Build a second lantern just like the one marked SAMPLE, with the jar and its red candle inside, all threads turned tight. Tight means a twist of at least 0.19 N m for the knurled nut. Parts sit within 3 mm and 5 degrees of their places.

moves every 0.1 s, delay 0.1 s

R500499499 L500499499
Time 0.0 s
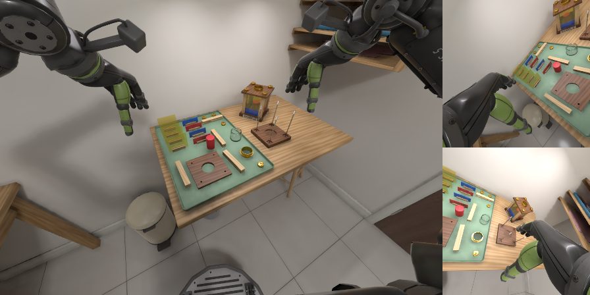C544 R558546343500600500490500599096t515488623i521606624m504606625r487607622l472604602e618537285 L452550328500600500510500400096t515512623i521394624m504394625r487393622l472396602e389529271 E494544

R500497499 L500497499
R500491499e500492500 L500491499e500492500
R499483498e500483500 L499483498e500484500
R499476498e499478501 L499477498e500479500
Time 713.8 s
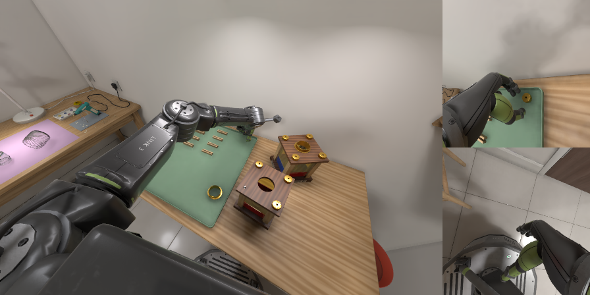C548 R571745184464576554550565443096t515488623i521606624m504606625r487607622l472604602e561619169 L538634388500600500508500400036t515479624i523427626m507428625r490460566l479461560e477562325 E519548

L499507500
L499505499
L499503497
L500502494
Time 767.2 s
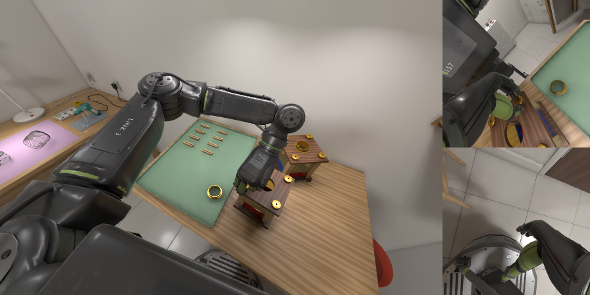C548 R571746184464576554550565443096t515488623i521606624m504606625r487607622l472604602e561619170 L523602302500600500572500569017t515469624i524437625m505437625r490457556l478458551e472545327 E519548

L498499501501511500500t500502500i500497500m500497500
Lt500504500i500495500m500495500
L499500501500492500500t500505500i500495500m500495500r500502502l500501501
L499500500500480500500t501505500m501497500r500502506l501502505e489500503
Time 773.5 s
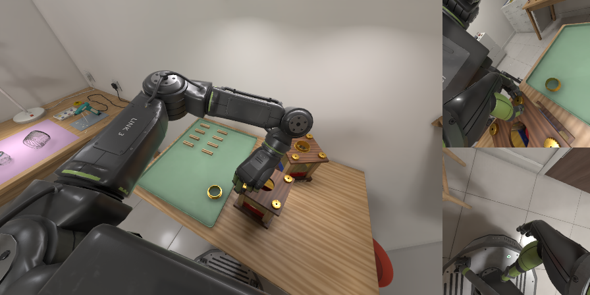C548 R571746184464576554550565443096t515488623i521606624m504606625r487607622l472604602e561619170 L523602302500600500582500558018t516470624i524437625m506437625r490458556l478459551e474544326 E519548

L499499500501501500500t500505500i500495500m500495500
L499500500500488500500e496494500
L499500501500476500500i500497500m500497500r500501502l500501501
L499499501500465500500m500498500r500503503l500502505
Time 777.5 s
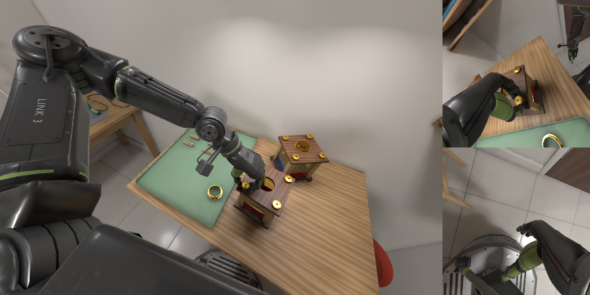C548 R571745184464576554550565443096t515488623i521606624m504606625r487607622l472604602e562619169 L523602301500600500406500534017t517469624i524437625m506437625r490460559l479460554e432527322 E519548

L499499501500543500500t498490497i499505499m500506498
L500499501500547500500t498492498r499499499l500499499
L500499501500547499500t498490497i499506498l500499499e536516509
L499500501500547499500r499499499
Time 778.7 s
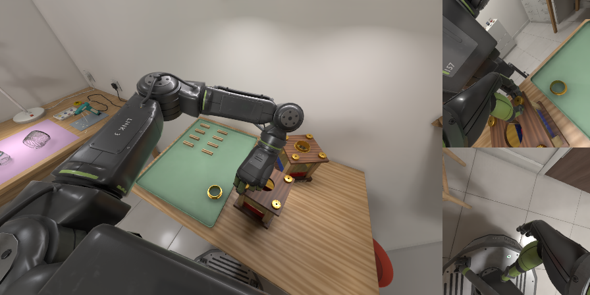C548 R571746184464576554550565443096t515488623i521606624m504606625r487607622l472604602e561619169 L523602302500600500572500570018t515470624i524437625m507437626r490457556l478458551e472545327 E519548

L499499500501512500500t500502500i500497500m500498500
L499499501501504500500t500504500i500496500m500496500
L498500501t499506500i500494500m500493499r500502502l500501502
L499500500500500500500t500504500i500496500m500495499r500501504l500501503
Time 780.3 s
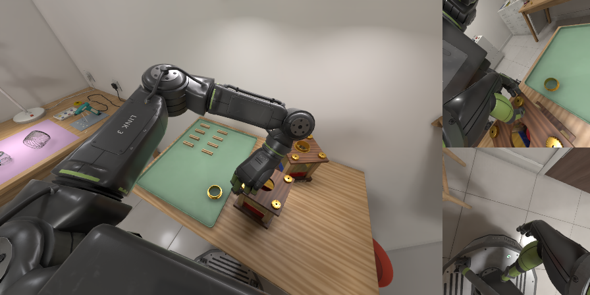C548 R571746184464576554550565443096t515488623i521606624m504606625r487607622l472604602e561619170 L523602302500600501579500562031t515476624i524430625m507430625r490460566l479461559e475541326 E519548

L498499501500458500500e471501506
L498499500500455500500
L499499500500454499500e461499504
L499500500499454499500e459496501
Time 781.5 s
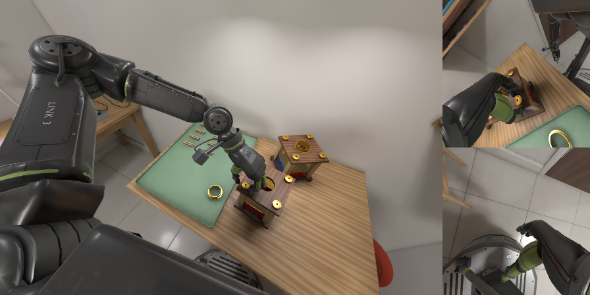C548 R571745184464576554551565443096t515488623i521606624m504606625r487607622l472604602e561619169 L523602301499600500411499546031t515476624i524430625m507430625r490460566l479461559e435528323 E519548

L501499499500482499500
L501499500500490500500
L500499501500492500500
L500500501500492500500
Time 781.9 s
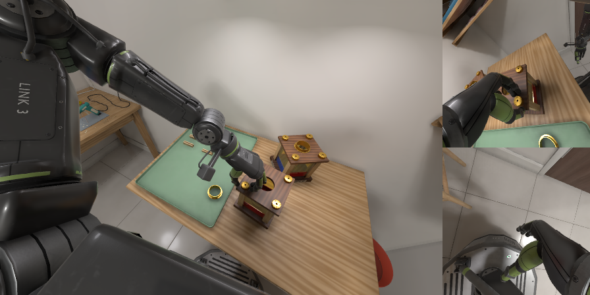C548 R571746184464576554550565443096t515488623i521606624m504606625r487607622l472604602e561619170 L523602301500600500402500520031t515476624i524430625m507430625r490460566l479461559e438513317 E519548

L500500501500492500500
L499499501500492500500e519477485
L499499500500492501500e512486490
L500500498499493501500
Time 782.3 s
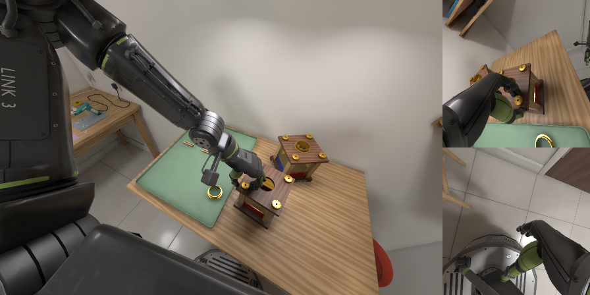C548 R571746184464576554550565443096t515488623i521606624m504606625r487607622l472604602e561619170 L523602301500600500400500508031t515476624i524430625m507430625r490460566l479461559e445502311 E519548

L500500500500492500500e480523515
L499499502500491499500
L499499503500491500500t500496500i500505500m500504500
L500500501500490500500
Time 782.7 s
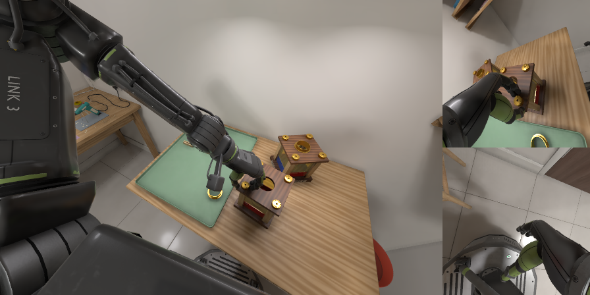C548 R571745184464576554550565443096t515488623i521606624m504606625r487607622l472604602e561619169 L523602301500600500400500496031t515476624i524431625m507430625r490460566l479461559e441508314 E519548

L501500500500488500500t500496500i500505500m500504500
L500499500500492500500t500497500i500504500m500504500
Lt500497500m500504500
Lt500498500m500501500
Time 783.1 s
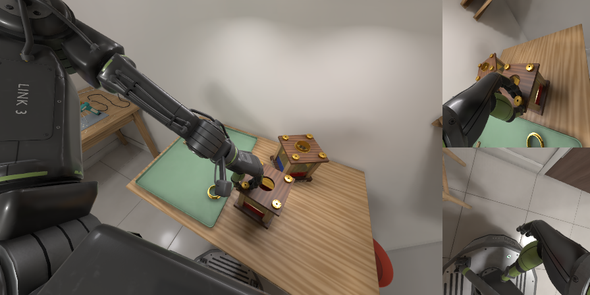C548 R571745184464576554550565443096t515488623i521606624m504606625r487607622l472604602e561619169 L523602301500600500401500483022t515472624i524436626m507434625r490460566l479461559e438513317 E519548

L499500501500502500500t501485496i498508498m499507497r500499498l500500499
L499500501500511500500t503473490i498514495m499513494r500500497l501500497e499499499
L499500500500520500500t502475490r500500497e503491495
L499500501500521500500t501477491i498514495m500514495r500500497l501499497e504492496
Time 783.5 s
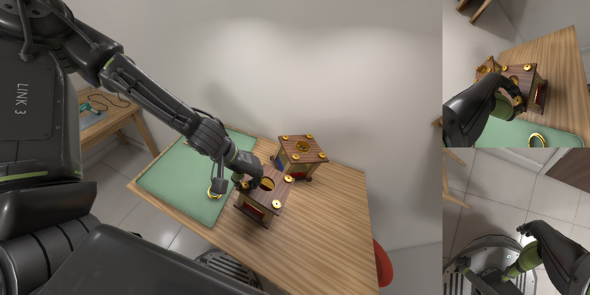C548 R571746184464576554550565443096t515488623i521606624m504606625r487607622l472604602e561619170 L523602301500600500400500494016t516468624i524438625m506435625r490460564l479461557e437513317 E519548

L500499502500519500500t500480493i498512496m500513495r500500497l501499497
L500499501500519499500t500484495i498510497m500511496r500500497e484532514
L500500501500519499500t500484495m499509497r500500497l500500498e481544517
L499499501500518499500t500487496i498506498m499507498r500500497l500500498e486543514
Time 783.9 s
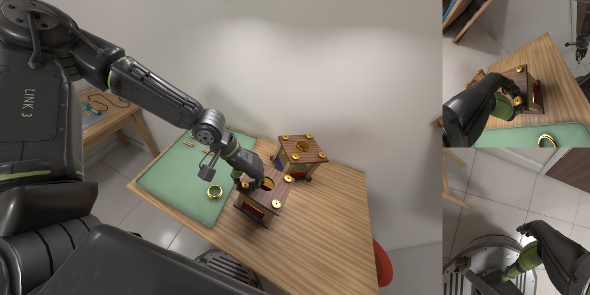C548 R571746185464576554550565443096t515488623i521606624m504606625r487607622l472604602e561619170 L523602301500600500403500523017t516469624i524439625m507436625r490460561l479460554e435517319 E519548

L500499501500525500500t499493498i499503499m500504499l500500498e492549515
L500500502500536500500t499494498i499504499r500499497l500499498
L500500502500543500500t499493498
L500500501500546500500m500506498
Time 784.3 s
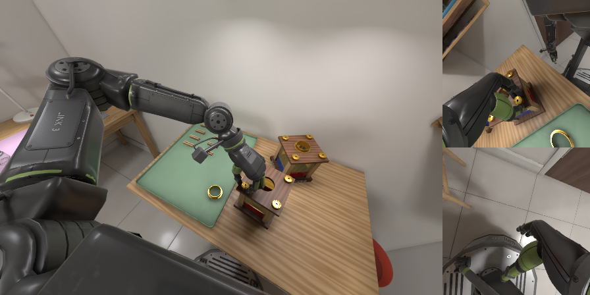C548 R571746184464576554551565443096t515488623i521606624m504606625r487607622l472604602e561619170 L523602301500600500422500563018t516469624i524437626m506435626r490460557l479460552e433537325 E519548

L500500501500547500500t499490497i499506498r499499499l500499499e535516509
L500500501500547500500r499498499
L500499501500546500500e541506504
L500499501500546500500m500506497
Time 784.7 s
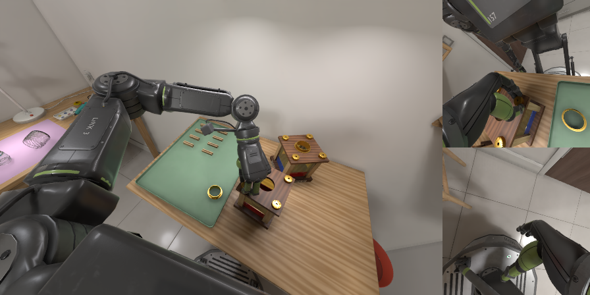C548 R571746184464576554550565443096t515488623i521606624m504606625r487607622l472604602e561619170 L523602302500600500481500598018t516469624i524438625m506436626r490458556l478458551e446545329 E519548

L500499500500547500500e543502500
L500500500500547500500t499489497m500507497e542493496
L500499500501546500500t499487496i499506498
L499499500501546500500t499486496e535493493
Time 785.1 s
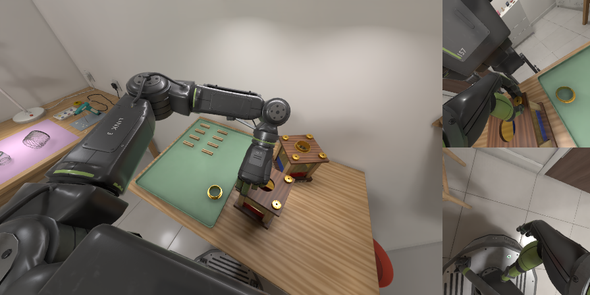C548 R571745184464576554550565443096t515488623i521606624m504606625r487607622l472604602e561619169 L523602302500600499549501587018t516470624i524439625m506436625r490457556l478458551e464546328 E519548

L499499500501540500500t500493498i499503499m500504499
L499499500501526500500t499500500i500499500m500499500e517493495
L498499500501514500500t499502500i500498500m500497500
Lt498504500i500496500m500495500
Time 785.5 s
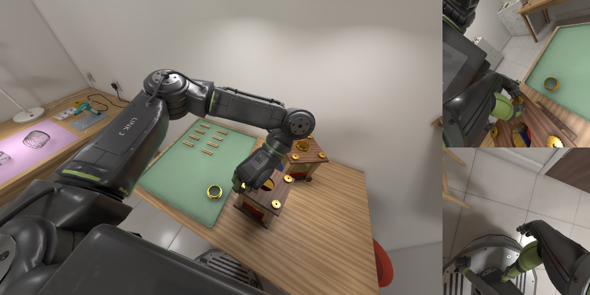C548 R571745184464576554550565443096t515488623i521606624m504606625r487607622l472604602e561619169 L523602302500600499584500554020t517471624i524437625m506436625r490457556l478458551e475543326 E519548

L499500500t499504500i500496500m500495500
Lm500497500
Li500497500r500501502l500501502
Li500497500r500501504l500501503
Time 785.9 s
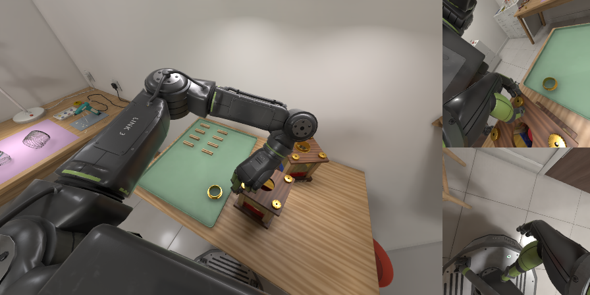C548 R571745184464576554550565443096t515488623i521606624m504606625r487607622l472604602e561619169 L523602302500600500586500552028t515475624i524433625m506431625r490457556l478458551e476543326 E519548

Lr501503505l501502506
L499499501500494500500r500501506l500501504e498496500
L499500501500484500500t500501500r500500504
L499500501500472500500r500499503l500500502
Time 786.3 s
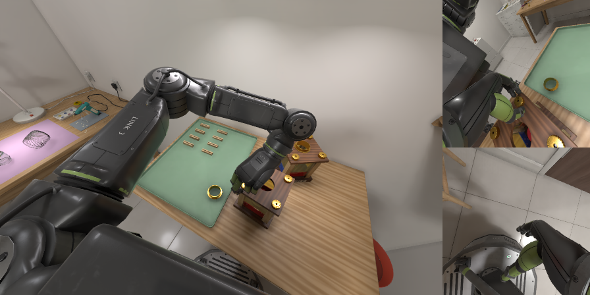C548 R571745184464576554550565443096t515488623i521606624m504606625r487607622l472604602e561619169 L523602302500600500582500557030t515475624i524430625m506431625r490460562l478460556e475542326 E519548

L498500500500462500500r500500502e475502506
L498499500500464500500r500500502
L499499500500475500500l500500502
L499499500500487499500r500500501
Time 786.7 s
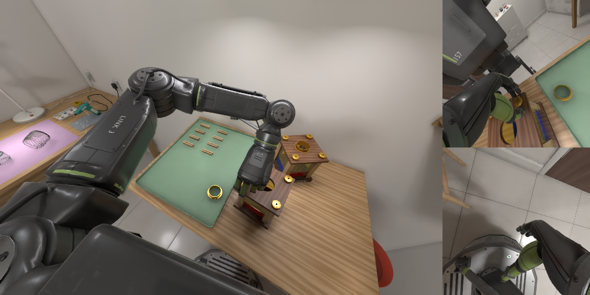C548 R571746184464576554550565443096t515488623i521606624m504606625r487607622l472604602e561619169 L523602302499600500544500590031t515476624i524430625m506431625r490459565l478460558e467543328 E519548

L500499500500495499500l501500501
hold
hold
hold
hold
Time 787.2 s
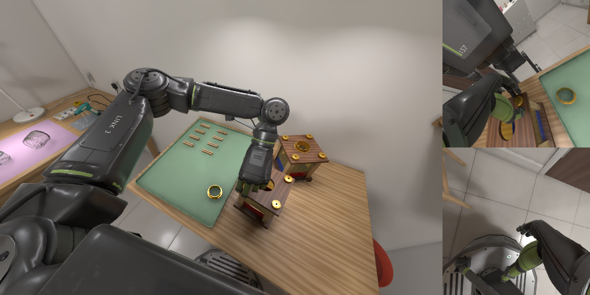C548 R571746184464576554550565443096t515488623i521606624m504606625r487607622l472604602e561619170 L523602302500600500537500593031t515476624i524430625m506431625r490460566l479460559e464543328 E519548

L499500501
Lt500495500i500506500m500505500l500501501
Lt500490500i500510500
Lt500496500i499505500
Lt500496500i499505500m499500500
Lt500493498i499504499m500504499l500500499
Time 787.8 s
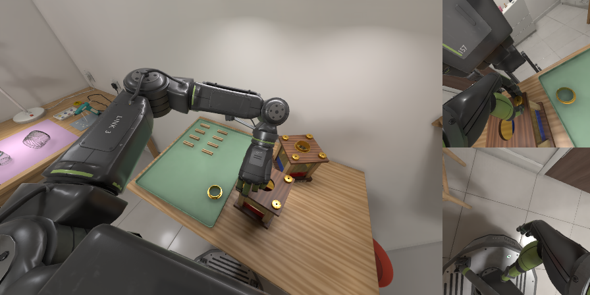C548 R571746184464576554550565443096t515488623i521606624m504606625r487607622l472604602e561619170 L523602302500600500537500593020t515471625i524437626m506434625r490460566l479461560e464544328 E519548

Lt502476491i498513496m499512495r500500498l500500498
Lt503469487i498516494m500516494r500500497l501500497
Lt503471488m499514494
L499499500500501500500t503471488i497516494m500515494r500500497l501499497
L499499500500506500500r500500497
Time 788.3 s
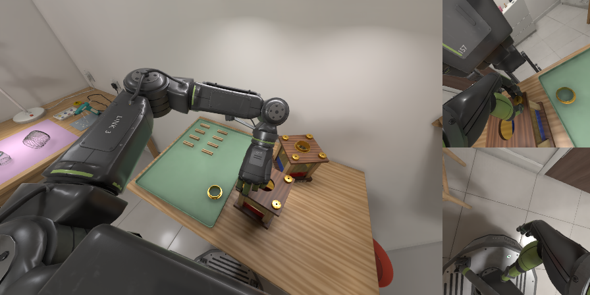C548 R571746184464576554550565443096t515488623i521606624m504606625r487607622l472604602e561619169 L523602302500600500538500593016t515468624i525438625m506436625r490460563l479461557e464544328 E519548

L499499500500512500500t503473488m500514494l500500498e510497498
L499499500500514500500r500500497l500500498
L499499500500514500500t502471488m499514494l500500498
L499499501500514500500t501470487i497517494m499514494r500499497l500499498
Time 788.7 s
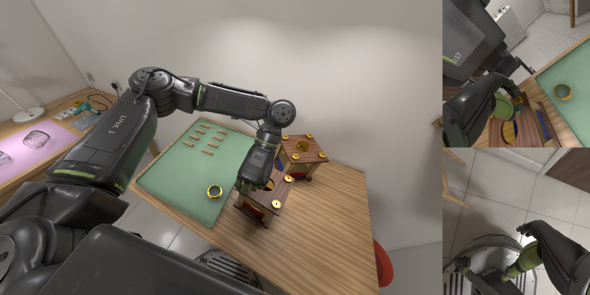C548 R571745184464576554550565443096t515488623i521606624m504606625r487607622l472604602e561619169 L523602302500600500552500585016t517468624i524438625m506437625r490460560l479461554e467543328 E519548

L499499501500515500500
L499499501500515500500t500472488i498517494m500512494l500499498e510497498
L499499500500514500500t499473489i498517494m501512495r499499498
L499499500500514500500
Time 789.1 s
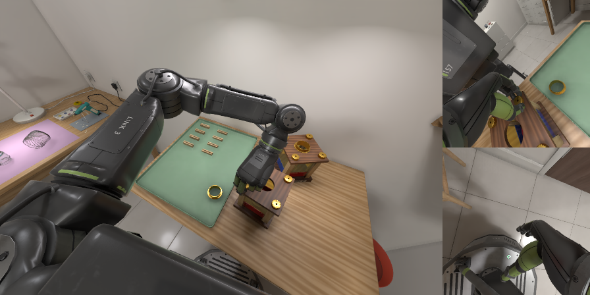C548 R571746184464576554550565443096t515488623i521606624m504606625r487607622l472604602e561619170 L523603302500600500570500572015t519468624i524438626m505437625r490459557l479459552e471543327 E519548

L498499500500515500500t497475490i497514495l500499499
L498499501500515500500t496476490m500511495r500498499
L499499501500513500500t495476491i497512495
L499499500500508500500t495477492i498511496
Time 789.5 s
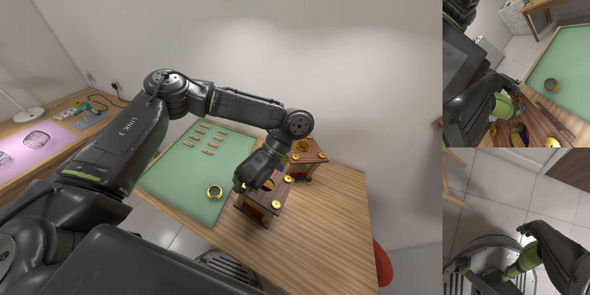C548 R571746184464576554550565443096t515488623i521606624m504606625r487607622l472604602e561619170 L523603302500600500583501555014t519468624i524440625m505437625r490457556l478458551e475543326 E519548

Lt495478492i498510496m501510496
Lt494478491i498511496
Li498510496
hold
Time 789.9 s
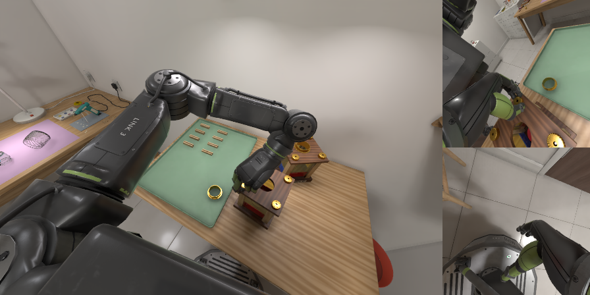C548 R571746184464576554550565443096t515488623i521606624m504606625r487607622l472604602e561619170 L523603302499600500586501552015t519468624i524440625m506437625r490457556l478458551e476543326 E519548

hold
L500499499t493477491m500511495
hold
Lt493476490i498511496m500512495
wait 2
Lt496487496i498506498m500507497
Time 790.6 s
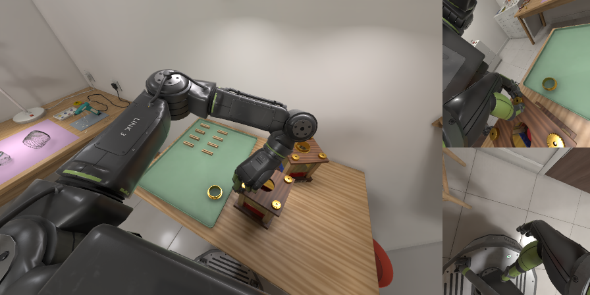C548 R571746184464576554550565443096t515488623i521606624m504606625r487607622l472604602e561619170 L523603302499600500586501552015t518468624i525440625m506436625r490457556l478458551e476543325 E519548

Lt501500500i499500500m500501500
Lt500502500i500498500m500498500
Lt499504500i500496500m500496500
Lt497506500i500493500m500493500r500501502l500501501
L499499500t496507500i500492500r500504504l501502505
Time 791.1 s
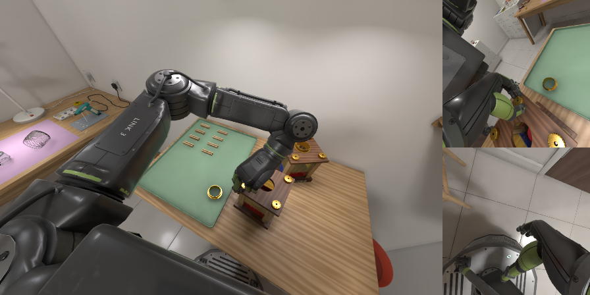C548 R571746184464576554550565443096t515488623i521606624m504606625r487607622l472604602e561619170 L523602302500600500586501552020t520471624i525437625m506434625r490457556l478458551e476543326 E519548

Lt497504500i500495500m500498500r500501505l500501504e500496499
Lr500501503l501502504
Li499500500r500499505l501501504
Ll501501504
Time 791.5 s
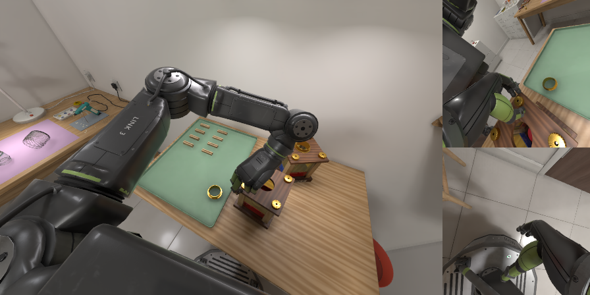C548 R571745184464576554550565443096t515488623i521606624m504606625r487607622l472604602e561619169 L523602302499600500586501551032t516476624i524430625m506430625r490459560l478460555e476542325 E519548

hold
Lr500500502
Lt499500500l500500501
Lr500501501
Lr500501501
L499500501
hold
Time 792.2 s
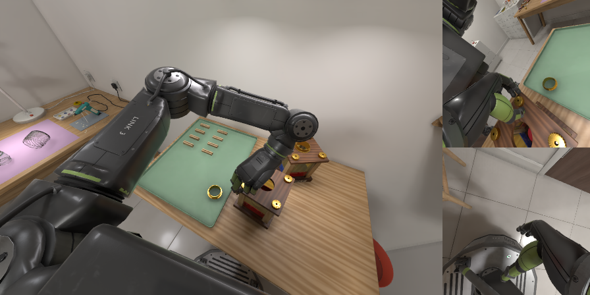C548 R571745184464576554550565443096t515488623i521606624m504606625r487607622l472604602e561619169 L523602302500600500586500551032t515477624i523430625m506430625r490460566l479461560e476542325 E519548

hold
hold
L499499500500484500500
L499499500500470500500
L498499501500473500500e483499504
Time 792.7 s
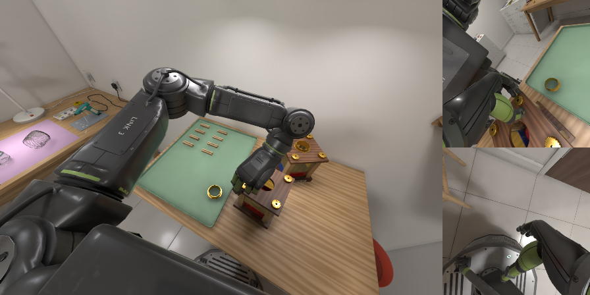C548 R571745184464576554550565443096t515488623i521606624m504606625r487607622l472604602e561619169 L523602302499600500576500564032t515477624i523430625m506430625r490460566l479461560e475543326 E519548

L498500501500482500500
L499500500500491499500
hold
L499499500500500500500
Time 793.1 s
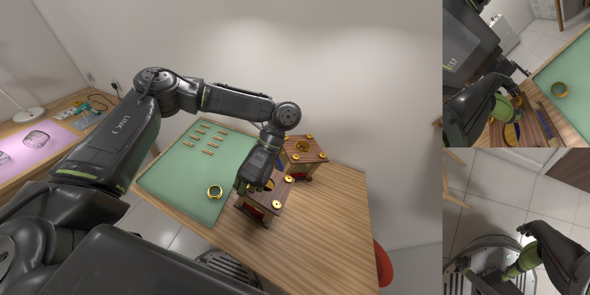C548 R571745184464576554550565443096t515488623i521606624m504606625r487607622l472604602e561619169 L523602302500600500559500580032t515477624i523430625m506430625r490460566l479461560e470543327 E519548

hold
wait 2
Lt500495500i500505500m500505500
Lt500490500i500510500
Li500507500m500505500
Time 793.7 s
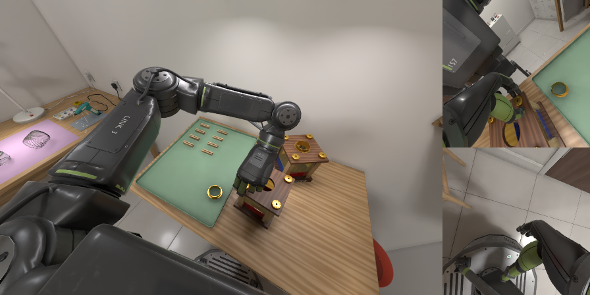C548 R571745184464576554550565443096t515488623i521606624m504606625r487607622l472604602e561619169 L523602302500600500560500580027t515474624i524433625m506432625r490460566l479461560e469543327 E519548

Lt500496500i500505500m500505500
Lt501494498i499503499m500504498
Lt503477491i498512496m499512495r500500498l500499498
L499500501500501500500t504465484i497517493m499517492r500500497l501500497
L499499501500505500500t503472489i498514495m500513494l501500497
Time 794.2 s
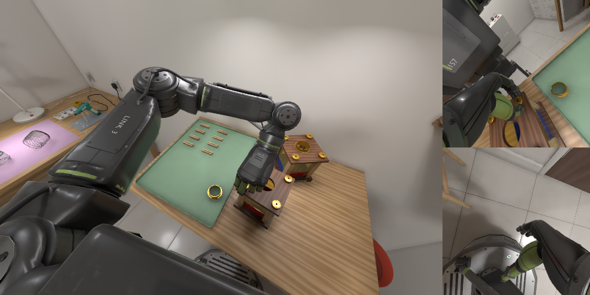C548 R571745184464576554550565443096t515488623i521606624m504606625r487607622l472604602e561619169 L523602302500600500560500580017t515469624i523438625m506436625r490460565l479461559e469543327 E519548

L499499500500510500500t503472489i498515495m500515494r500500497l501499497
L499499500500513500500r500500497l501500497
L499499500500513500500t502470487i498517494l500500498
L499499501500513500500t501468485i497517493m500515493r500500497l500500498
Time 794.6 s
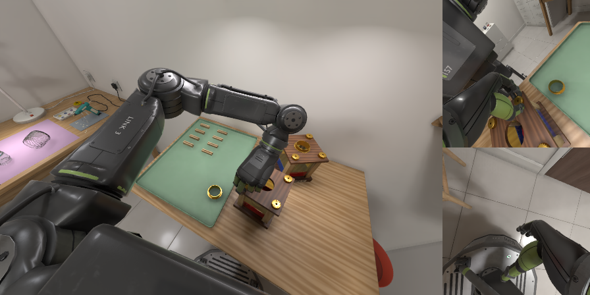C548 R571746184464576554550565443096t515488623i521606624m504606625r487607622l472604602e561619170 L523602302500600500571500570016t517468624i524438625m506437625r490460561l479460555e472543327 E519548

L498499501500513499500i497518493l500500498
L498499501500513500500t499470487i497516494m500514493r500499497l500499498e507496498
L499499500500513500500t498472488i497514495l500499498
L500499500500508500500t498473489i497512496m499514494
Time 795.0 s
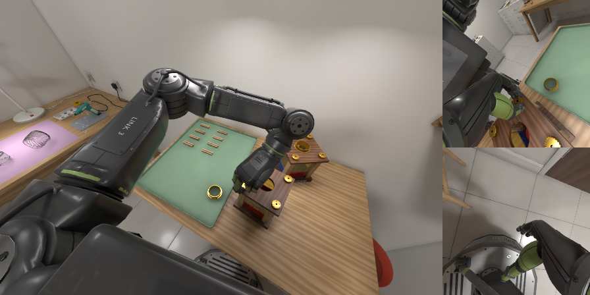C548 R571746184464576554550565443096t515488623i521606624m504606625r487607622l472604602e561619170 L523602302500600500583500555014t518468624i525440625m506437625r490459558l479460552e475543326 E519548

Lt497475490i497511496m499513495r499499499l500499499
Lt496476490i498511496m500512495
Lt496477491r499499499l500499499
Lt496483494i499508497m500509496r500499499
Lt499494498i500503499m500503499r501500500
Lt500501500i500499500m499499500r500501501l500501501
Lt500503500i499497500m500497500
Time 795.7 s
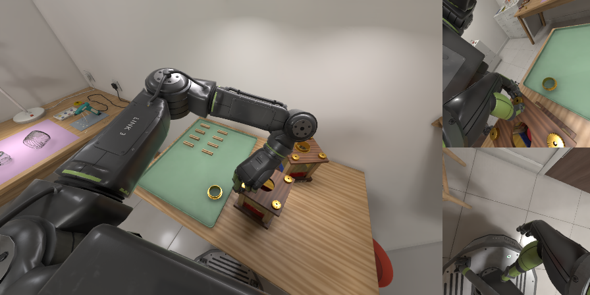C548 R571746184464576554550565443096t515488623i521606624m504606625r487607622l472604602e561619170 L523602302500600500586500552016t519468624i524439625m505436625r490458556l478458551e476543326 E519548

Lt499505500i499495500m500495500
Lt497508500i500492500m501493500r500500503l501502502
Lt497506500m501496500r500501504l501501505
Lt497503500i500497500m501499500l501501505
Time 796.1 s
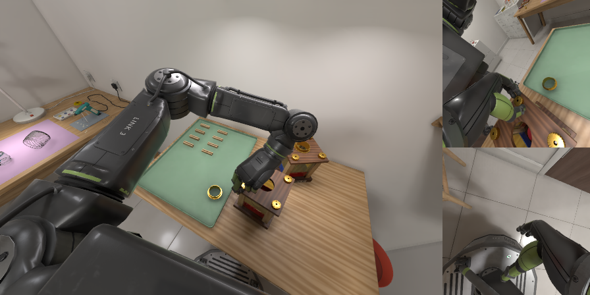C548 R571746184464576554550565443096t515488623i521606624m504606625r487607622l472604602e561619170 L523602302500600500586500552026t518473624i523433625m505431625r490459558l478460552e476543326 E519548

Lr500500505
Lr500500504
Lr500499503l500500502
Lr500500502
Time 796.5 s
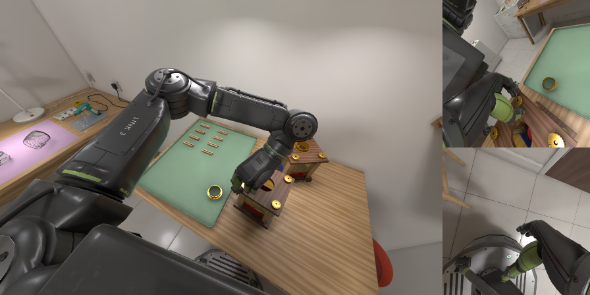C548 R571746184464576554550565443096t515488623i521606624m504606625r487607622l472604602e561619170 L523602302500600500586500552032t515476624i523430625m506430625r490460564l479461557e476543326 E519548

Ll500500502
L498500500500498500500r500500501
L498500500500484500500
L499500501500471500500e483501504
L499499501500474500500
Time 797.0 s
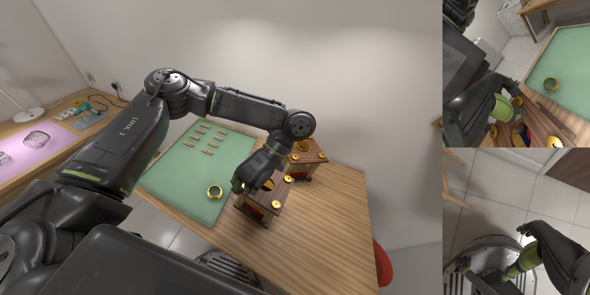C548 R571746184464576554550565443096t515488623i521606624m504606625r487607622l472604602e561619170 L523603302500600500580500560032t515476624i523430625m506430625r490460566l478461559e474543326 E519548

L499499500500483500500
L499499500500491500500
hold
hold
